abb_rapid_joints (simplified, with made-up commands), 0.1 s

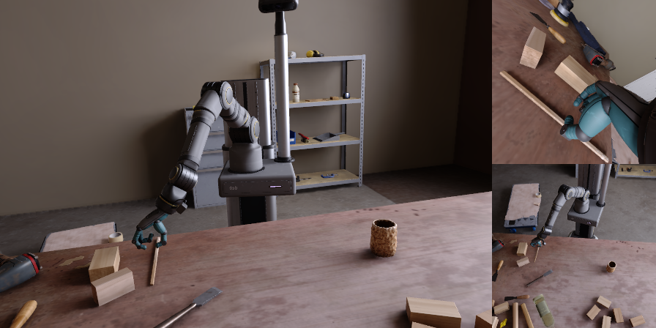R joints 17 49 -2 89 120 -31 -70, 541 -242 32, 9 2 -100, 23 -97 0, 13, tips 14 22 90, 14 57 92, 6 37 62. Torso joints 520. Camera 1392 94 477, -97 -7 -24, -6 100 -6
MoveAbsJ [17.3,49.1,-2.0,89.1,119.6,-31.3,-69.6], v10, fine, tool0;
g_MoveTo 12.8;
Set_thumb [14.1,21.8,90.5];
Set_index [14.2,57.4,91.7];
Set_middle [5.7,36.8,62.4];
Set_torso [520.2];

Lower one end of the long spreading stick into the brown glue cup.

MoveAbsJ [16.7,50.1,-2.3,88.8,119.1,-31.0,-68.5], v40, fine, tool0;
g_MoveTo 13.0;
Set_thumb [14.1,21.1,90.4];
Set_index [13.7,57.3,92.0];
Set_middle [5.7,36.8,62.6];
